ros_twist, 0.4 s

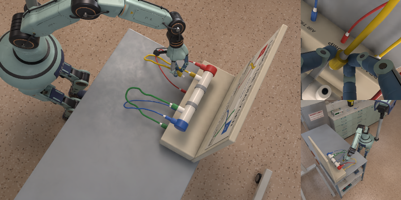R 645 -6 150, 26 -36 -90, 36 90 -26, 11, tips 0 -30 146, 3 1 145, -6 1 147. Base. Camera 518 -580 1393, 2 31 -95, 98 16 7

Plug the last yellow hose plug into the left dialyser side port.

twist: {linear: {x: 0.055, y: 0.009, z: 0.037}, angular: {x: -0.06, y: 0.06, z: 0.18}}
gripper: {position: 0.025}
thumb: {thumb_x: 0.000, thumb_y: 0.007, thumb_z: -0.005}
index: {index_x: -0.007, index_y: -0.004, index_z: -0.009}
middle: {middle_x: 0.007, middle_y: -0.004, middle_z: -0.011}
cmd_vel: {linear: {x: 0.000, y: 0.000}, angular: {z: 0.000}}
